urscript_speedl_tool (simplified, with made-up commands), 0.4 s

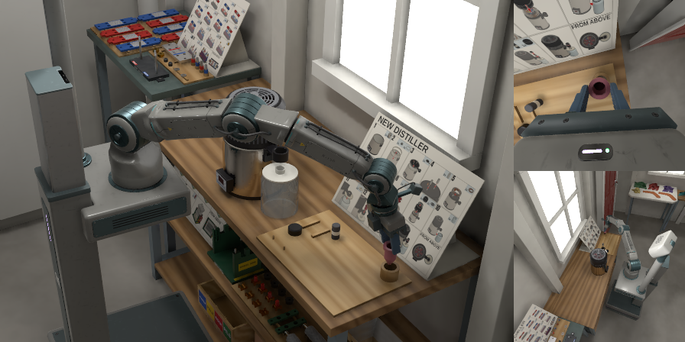R 344 1248 1580, 22 97 8, 38 -1 -92, 40. Base. Camera 1363, 0 55 84, 100 0 0

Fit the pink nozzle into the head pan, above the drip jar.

speedl(in_tool([-0.029, -0.190, -0.159, 0.18, 0.01, -0.68]), a=5)
rq_move(191)
set_base([0.000, 0.000, 0.000])
